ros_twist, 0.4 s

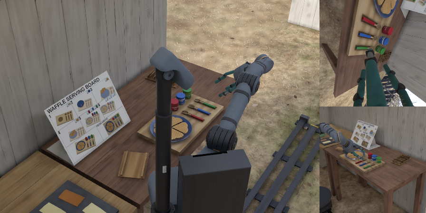R 693 -285 171, 47 48 -74, -36 87 34, 71. Base. Camera -1082 364 1468, 78 -14 -61, -17 -98 0

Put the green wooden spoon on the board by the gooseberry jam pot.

finished: true
